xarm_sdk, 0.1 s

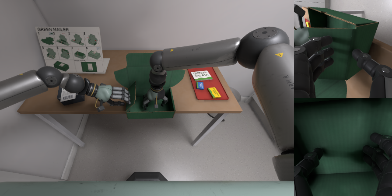R 534 -45 820, 4 1 -100, -3 100 1, 73, tips 0 -47 144, 23 55 145, 0 44 146, -23 47 146. L 493 114 909, 10 -76 -64, -1 64 -77, 33, tips 0 26 145, 23 -28 147, 0 -25 147, -23 -25 146. Base. Head 0 52. Camera 126 2 1407, 61 0 -79, 0 -100 0
right.set_servo_cartesian([534.2, -45.1, 819.6, 179.7, 2.1, -178.3])
right.set_gripper_position(494)
right.move_thumb(0.0, -46.7, 144.4)
right.move_index(23.0, 55.5, 145.4)
right.move_middle(0.0, 44.3, 145.8)
right.move_ring(-23.0, 47.4, 146.5)
left.set_servo_cartesian([493.0, 114.4, 908.8, -129.7, 2.9, -175.3])
left.set_gripper_position(224)
left.move_thumb(0.0, 26.3, 144.9)
left.move_index(23.0, -27.6, 146.9)
left.move_middle(0.0, -24.6, 147.0)
left.move_ring(-23.0, -24.9, 146.3)
base.move(0.0, 0.0, 0.0)
head.move(-0.1, 52.1)

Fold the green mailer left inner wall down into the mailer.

right.set_servo_cartesian([533.4, -49.5, 806.4, 180.3, 2.1, -178.4])
right.set_gripper_position(528)
right.move_thumb(0.0, -48.3, 144.6)
right.move_index(23.0, 49.7, 146.4)
right.move_middle(0.0, 46.8, 146.4)
right.move_ring(-23.0, 47.7, 146.4)
left.set_servo_cartesian([493.9, 112.5, 897.8, -131.2, 2.9, -175.3])
left.set_gripper_position(223)
left.move_thumb(0.0, 26.3, 145.5)
left.move_index(23.0, -24.7, 146.9)
left.move_middle(0.0, -24.9, 147.2)
left.move_ring(-23.0, -25.0, 146.2)
base.move(0.1, 0.0, 0.0)
